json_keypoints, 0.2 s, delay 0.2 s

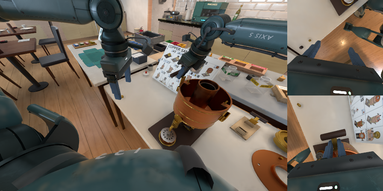R 542 11 249, 16 24 -96, 84 -54 0, 15. L 330 200 282, 0 0 -100, -99 -15 0, 90. Base. Head 22 45. Camera 105 30 506, 66 26 -70, 37 -93 0
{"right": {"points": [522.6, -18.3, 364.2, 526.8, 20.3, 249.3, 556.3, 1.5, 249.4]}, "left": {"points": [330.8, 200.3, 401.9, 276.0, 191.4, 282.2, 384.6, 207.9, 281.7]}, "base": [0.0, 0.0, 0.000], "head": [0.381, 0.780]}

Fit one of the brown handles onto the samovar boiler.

{"right": {"points": [523.0, -19.5, 361.0, 530.9, 16.9, 246.2, 553.0, 2.9, 246.3]}, "left": {"points": [330.7, 200.2, 402.0, 275.9, 191.4, 282.2, 384.6, 207.9, 281.8]}}
